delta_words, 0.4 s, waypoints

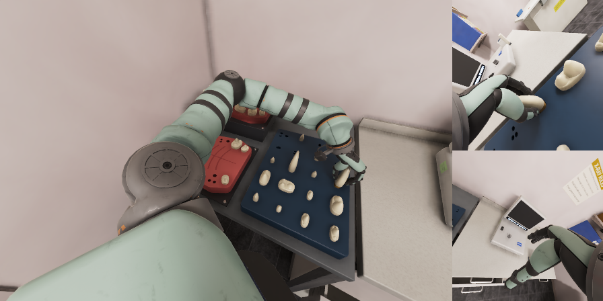R 435 -20 -19, 0 100 0, 85 0 52, 81, tips 13 -10 103, 18 89 104, 3 90 105. L 342 439 285, 0 100 0, -87 0 48, 17, tips 13 -25 104, 21 -54 105, 6 -55 105. Base. Head 58 44. Camera 468, -4 71 70, 100 6 0

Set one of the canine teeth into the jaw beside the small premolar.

R left 1 up 1 tipaway 0 L left 10 up 60 away 10 close 15t502481494i498510497m499510496 B500500500
